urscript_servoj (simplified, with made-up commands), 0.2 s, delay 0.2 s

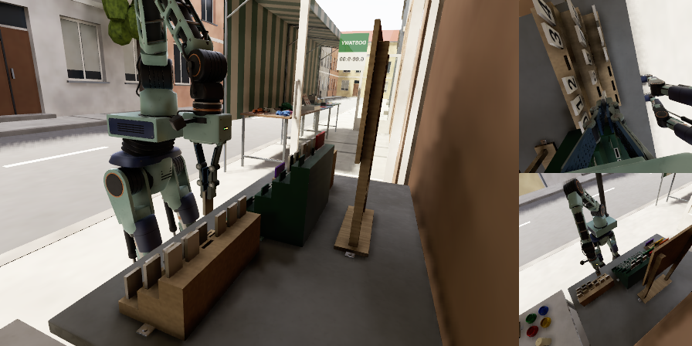R joints 56 41 23 103 -23 41 -108, 419 -313 177, 1 -1 -100, -100 4 -1, 6. Torso joints 434. Base. Camera 763 -888 422, -33 90 -29, 93 36 4
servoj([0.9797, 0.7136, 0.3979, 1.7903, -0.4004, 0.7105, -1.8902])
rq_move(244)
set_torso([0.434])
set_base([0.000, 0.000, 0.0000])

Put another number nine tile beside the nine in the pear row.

servoj([0.8426, 0.6112, 0.4504, 1.7857, -0.3419, 0.8204, -1.7533])
rq_move(255)
set_base([0.000, 0.000, -0.0001])
